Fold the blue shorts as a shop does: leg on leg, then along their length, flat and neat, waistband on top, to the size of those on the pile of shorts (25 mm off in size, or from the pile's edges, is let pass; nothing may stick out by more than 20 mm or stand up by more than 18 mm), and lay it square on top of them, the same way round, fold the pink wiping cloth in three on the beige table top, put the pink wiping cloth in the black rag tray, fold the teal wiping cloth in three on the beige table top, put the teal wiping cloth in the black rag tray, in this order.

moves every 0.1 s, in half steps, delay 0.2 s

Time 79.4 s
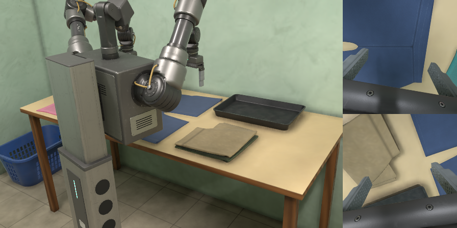C523 R520636653500600500434500575110e523534594 L440647736500600500434500575110e385555716

hold
B500500498
B500500491
B500500482
B500500472
R503500497 L505498498 B500500464
B500500455
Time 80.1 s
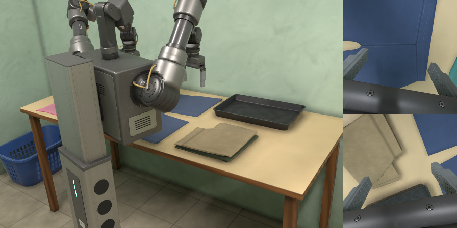C523 R523636649500600500437500578110e524534590 L447647736500600500438500578110e391555718

B500500447
B500500441
L503500499 B500500435
R501500498 B500500430
B500500424
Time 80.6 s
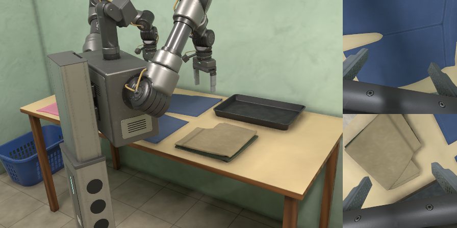C523 R536636630500600500454500589110e524534572 L478647730500600500454500589110e420555724

R502500496 B500500420
B500500416
B500500416
B500500414
B500500416
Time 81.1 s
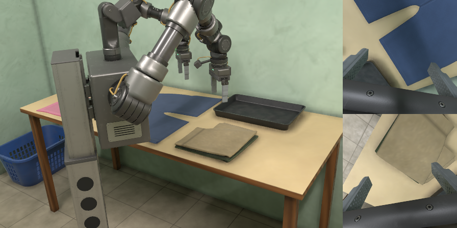C523 R547636598500600500482500598110e519534546 L521647711500600500482500598110e463555722

B500500415
B500500418
B500500421
B500500425
B500500431
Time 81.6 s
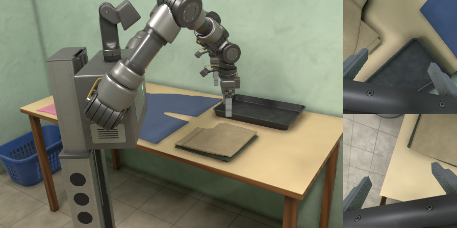C523 R548636564500600500512500599110e506534522 L556647679500600500512500599110e505555707

B500500437
B500500444
R499500502 B500500451
B500500459
L499500502 B500500467
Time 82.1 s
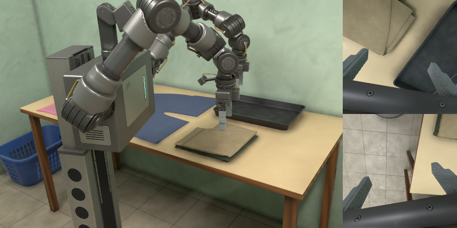C523 R542636539500600500533500594110e492534508 L576647649500600500534500594110e531555688

R499498502 L498500504 B500500476
B500500486
R500498504 L498500504 B499500494
R501500503 B493500499
B481500501
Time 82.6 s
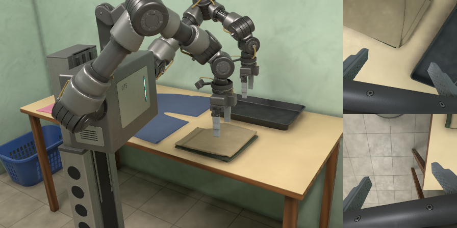C523 R539636531500600500541500591110e486534504 L581647639500600500541500591110e539555680

B467500501
L490494503 B456500500
B446500500
B440500500
B435500500
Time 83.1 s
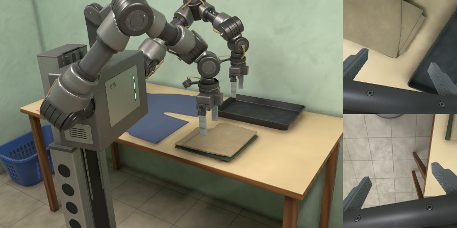C523 R523636539500600500540500591110e470534511 L564647646500600500541500591110e523555688

B434500500
B435500500
R497498501 B441500500
B447500500
B456500500
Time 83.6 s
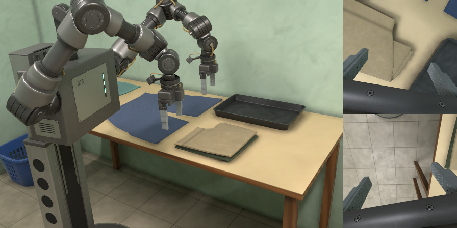C523 R489636554500600500540500591110e439534525 L531646661501600500541500591110e493555701

B468500500
B481500500
hold
hold
hold
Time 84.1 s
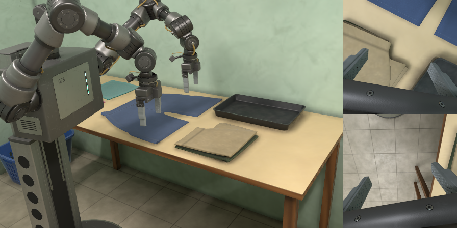C523 R478636559501600500540500591110e426534531 L520646666501600500541500591110e479555708

hold
hold
hold
B500500503
B500500509
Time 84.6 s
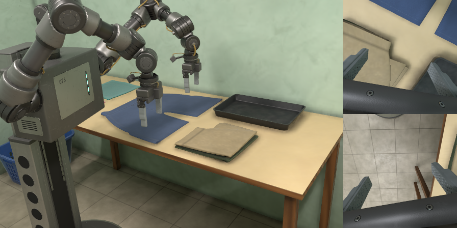C523 R479636558500600500540500591110e426534531 L520647666500600500541500591110e479555707

B500500517
B500500526
B500500534
R499500502 L498500504 B500500541
R501500503 B500500548
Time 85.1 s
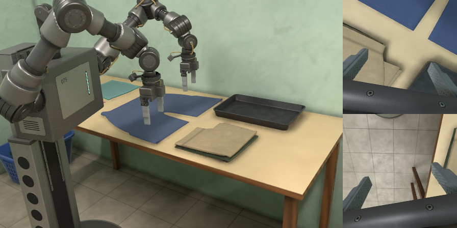C523 R482636566500600500534500594110e431534534 L516647676500600500534500594110e472555714

B500500554
B500500560
L497500501 B500500565
B500500571
B500500575
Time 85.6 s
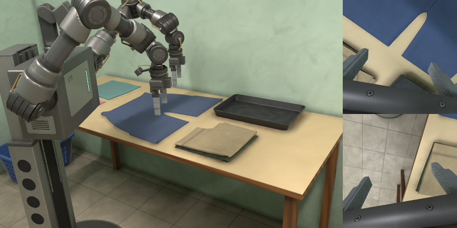C523 R488636588500600500514500599110e444534547 L499647703500600500515500599110e447555732

L499498502 B500500580
B500500583
B500500584
L498500499 B500500585
R500500500 B500500586
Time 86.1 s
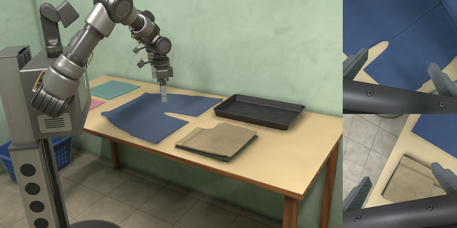C523 R488636622500600500485500599110e458534570 L465647735500600500486500599110e407555748

B500500586
B500500587
B500500585
B500500583
B500500580
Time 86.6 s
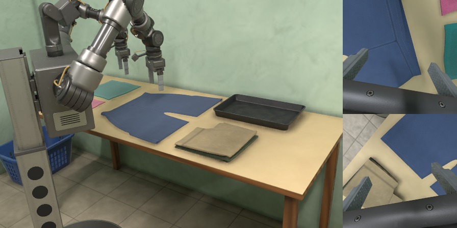C523 R475636659500600500453500588110e464535597 L415647758500600500453500588110e362556751

B500500575
B500500571
B500500567
B500500562
B500500554
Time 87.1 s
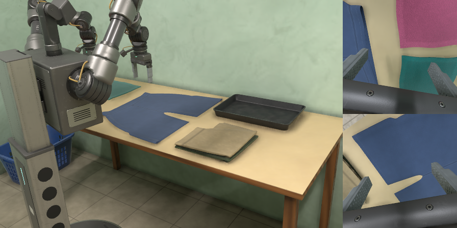C523 R457636683500600500431500573110e463535622 L374647763500600500431500573110e322556742

R502500496 B500500548
L503498499 B500500542
B500500535
L503500499 B500500527
L503500499 B500500519
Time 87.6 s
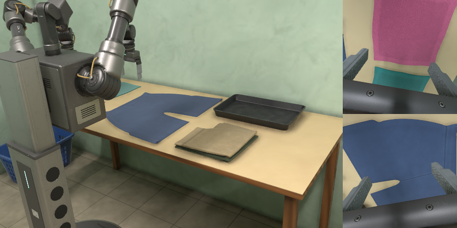C523 R445636694500600500421500562110e458534636 L350647761500600500422500562110e300555731

R503500499 B500500511
L504498500
hold
hold
hold
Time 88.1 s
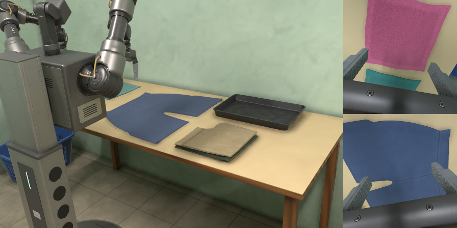C523 R441636697500600500419500559110e457534639 L345647760500600500419500559110e296555728

hold
R504502495500506500500
R509502489500512500495
R517504481500518500500
R518506477500520500490
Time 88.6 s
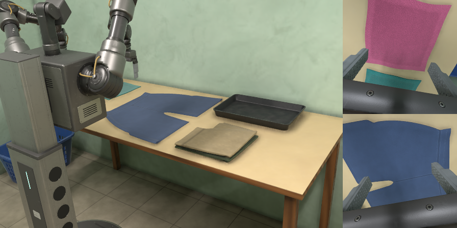C523 R442637696500600500421500562110e458534639 L345647760500600500419500559110e296555728

R521508474500526500500
R522508472500528500495
R527510466500534500500e542502483
R530510463500536500494e555510482
R531510461500538500500e563516483
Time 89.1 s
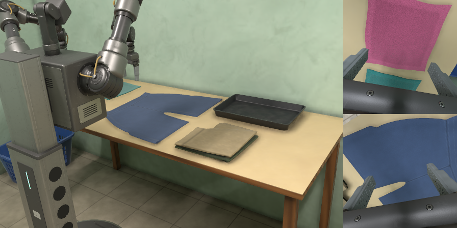C523 R448639689500600500438500578095e466534635 L345647760500600500419500559110e296555728

R531512461500538500494e561518482
R533512462500540500500e553514481
R533512462498540499494
R531510461498538499500
R531510461500538500495
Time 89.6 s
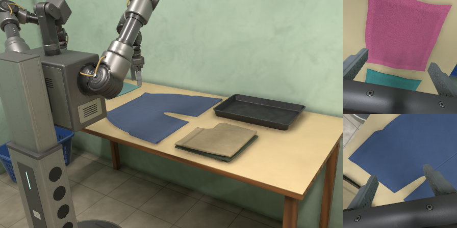C523 R456642680500600500468500595077e480537630 L345647760500600500419500559110e296555728

R531510461500540500500e544512473
R531512461500540500494e550520473
R531512461500538500500e548520472
R533510462500538500494
R531510461500538500500
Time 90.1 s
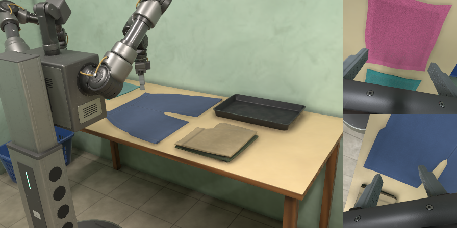C523 R464644670500600500502500600066e491541623 L345647760500600500419500559110e296555728

R531512461498540499495e536514470
R531512461498540499500e538518470
R530510463500538500495e541522469
R530510465500534500500e535518467
R526508468500532500497e527514472
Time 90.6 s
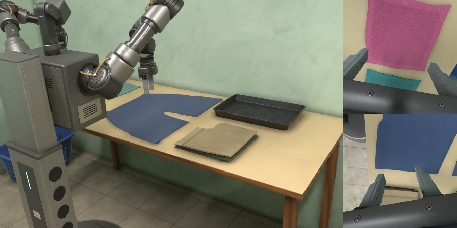C523 R472647660500600500535500594050e501544615 L345647760500600500419500559110e296555728

R522508472500528500500e528518475
R518506477501524498500e531524478
R514506482498518499500e524522484
R512504486500514500500
R507502492500508500500
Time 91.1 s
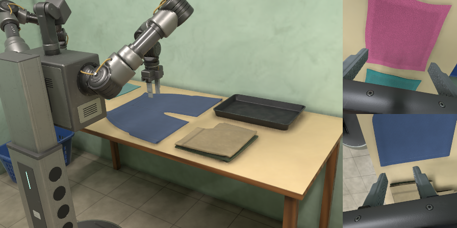C523 R477649654500600500556500583047e508549609 L345647760500600500419500559110e296555728

R502500496500504500497
R500500500500500500497
R500500500500500500497
hold
hold
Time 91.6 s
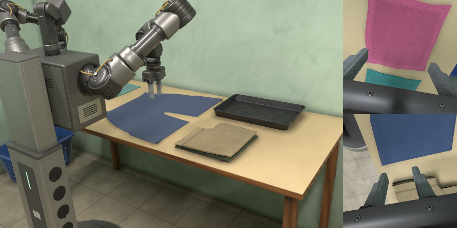C523 R478649653500600500559500581044e509550607 L345647760500600500419500559110e296555728

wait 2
L496500500
L491498501501498498500
L484498502501496498500
L477498504502496496500
L470498505502494496500e467506486
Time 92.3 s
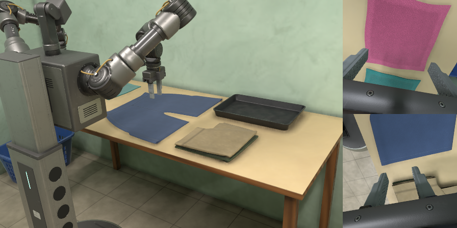C523 R478649653500600500559500581044e509550607 L344646760501600501419500558110e294556727

L466498503500494494500e462506482
L461502501500492494500e456510480
L459506500501492492500e449518477
L457508500500492489500e445526475
L457512495498492488500e442532474
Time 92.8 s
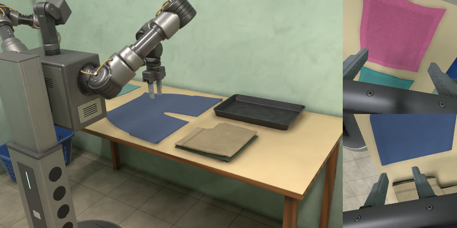C523 R478649653500600500559500581044e509550607 L335647761506600502415504553110e283559723

L460518492499494487500e441540476
L466526488499494487500e441546476
L473532487498496484500e444556479
L482538482494498482500e447564481
L493544480494500482500
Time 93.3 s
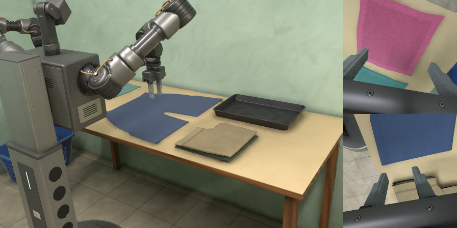C523 R478649653500600500559500581044e509550607 L325652759518598501414516548110e268570717

L507550477493504480500
L523550475494506478500e467586495
L537550472494510478500e478590502
L553550470494514478500e491594511
L569548470496520479500e504592521
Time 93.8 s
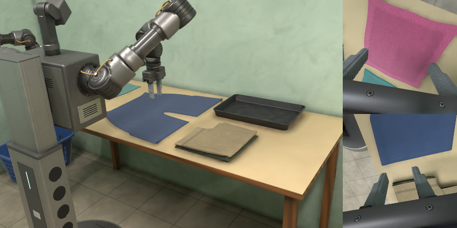C523 R478649653500600500559500581044e509550607 L328664753536593495420534550110e259590715

L585544468496524477500e516594528
Re500500500 L594538467496526477500e529588534
L603530465498530480500e542578541
L613518462501536481500e559564552
L617514457503540482500e572558557
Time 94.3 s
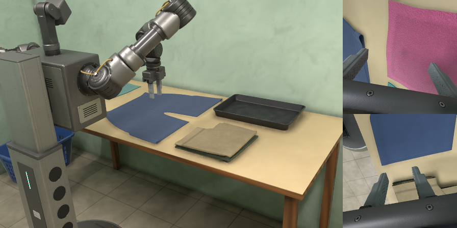C523 R478649653500600500559500581044e509550607 L349675745551584482440549563110e264612722

L619508454504542484500e582546559
L617504453507544488500e592532561
L612498449511548489500e599520560
L603496449514548493500e606500559
L594494450515550495500e612488555
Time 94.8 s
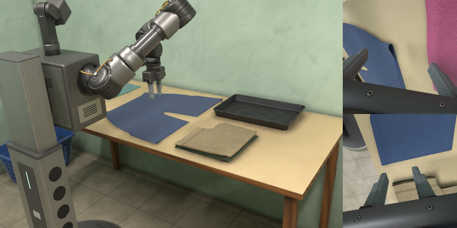C523 R478649653500600500559500581044e509550607 L379677733551579467474551582110e285623737

L581492455518548499500e609468549
L569492457521548502500e612454544
L558492465524546505500e606444533
L547490474526544506500e604436525
L535490484525540508500e595434517
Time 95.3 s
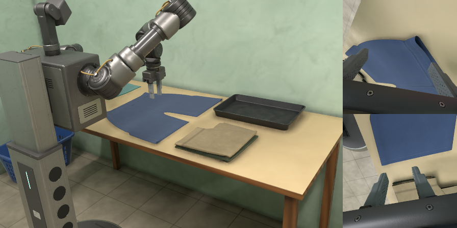C523 R478649653500600500559500581044e509550607 L399675722535585462513536592110e313615749

L527490492527538509500e587428510
L519488501528534511500e584424500
L512488507528530511500e574422494
L508486512528526511500e565426490
L504486517526524511500e558430485
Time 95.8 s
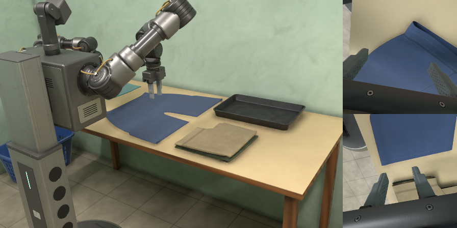C523 R478650653500600500559500581044e509550607 L405673721516595474540517590110e335596751

L500486522523520512500e550438484
L499484523521518511500e542442483
L498484521520514510500e535452484
L497486518516512509500e528456484
L498488516512510507500e523464486
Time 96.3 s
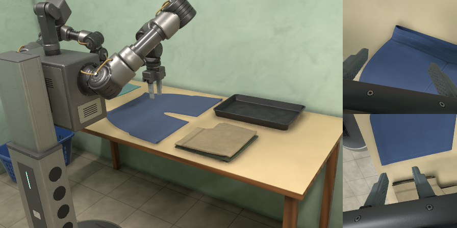C523 R478649653500600500559500581044e509550607 L406669726504600492555504584110e347581747

L499490513511506505500e518474488
L498494510507504503500e509484493
hold
hold
hold
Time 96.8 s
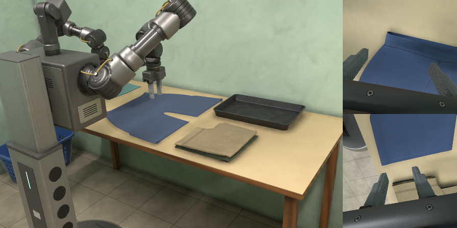C523 R478649653500600500559500581044e509550607 L405667729500600500559500581110e351575745

R498510495 L499506497500500500491
R496520488 L500512496500500500474
R495532481 L498520495
R495540476 L498526495500500500470
R494546474 L498530495
R494550474 L499532493500500500485
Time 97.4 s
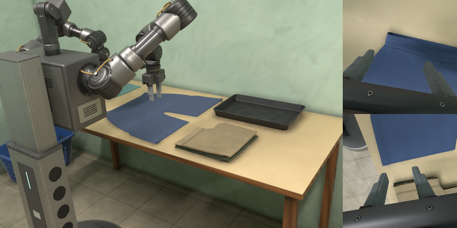C523 R477654650500600500559500581044e511553609 L405670728500600500559500581077e351578745

R495550476 L499532493
R495550476 L499530493500500500492
R496552479 L498532495
R495552481e519556521 L498532495
R496552483e518560520 L499532497
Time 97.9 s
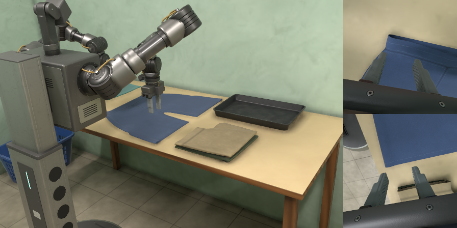C523 R476667644500600500559500581044e516563613 L404678727500600500559500581047e353584746

R497554486 L499532497
R499554487 L499532497
R498552488 L499532497500500500497
R497548490 L501530498e508516501
R497546490 L501528498
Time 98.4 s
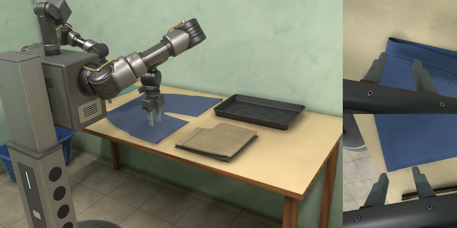C523 R475682640500600500559500581044e520577617 L404687726500600500559500581044e355590747

R499542493e506550511 L500524500
R498540495e511554505 L500524500
R499534497e507548503 L500520500
R500530496e502538505 L501516498
R499524497e500528506 L501512498
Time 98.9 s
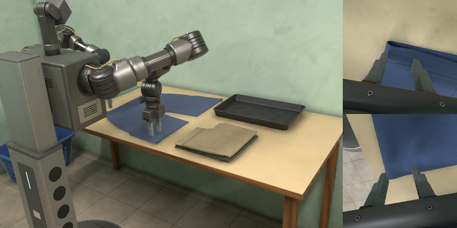C523 R475692638500600500559500581044e522590620 L404693726500600500559500581044e357594748

R501520498e498524504 L498512499
R500510500500500500500e499514502
hold
hold
R500500500
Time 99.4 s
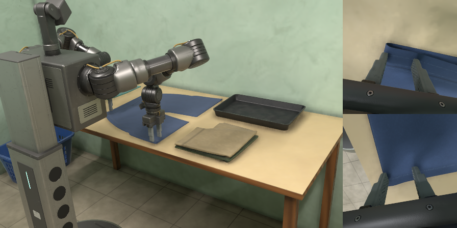C523 R475697638500600500559500581044e523594620 L404696726500600500559500581044e357596748

L500500500
hold
L500502500
R500502500 L500504500
R500504500 L500506500
R500506500 L500506500
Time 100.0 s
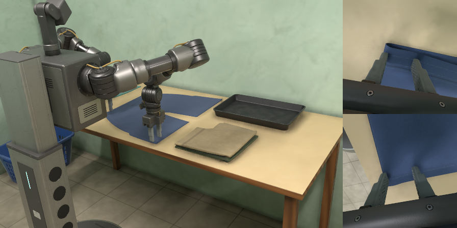C523 R475697638500600500559500581044e523594620 L404696726500600500559500581044e357596748

L500504500
R498504499 L500504500
R498504499 L500506500
R501506498 L500506500
L500506500
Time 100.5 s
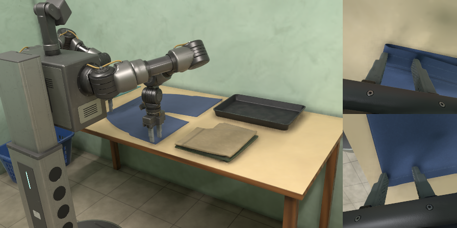C523 R475698638500600500559500581044e523596620 L404698726500600500559500581044e357597748

R500504500 L500506500
R500504500 L499506497
R500506500 L500506500
R500506500 L500506500
L500506500500500500500
